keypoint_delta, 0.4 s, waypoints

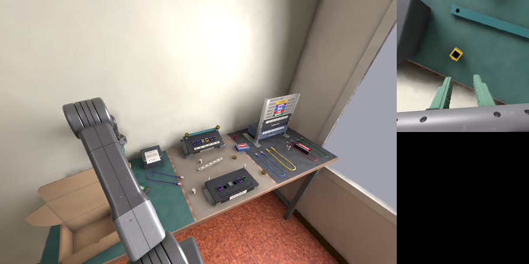R -452 644 678, 0 100 0, -56 0 -83, 35. Base. Camera 731, 0 57 82, 100 0 0

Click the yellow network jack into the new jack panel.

R521520494477499508526499490 B500500500
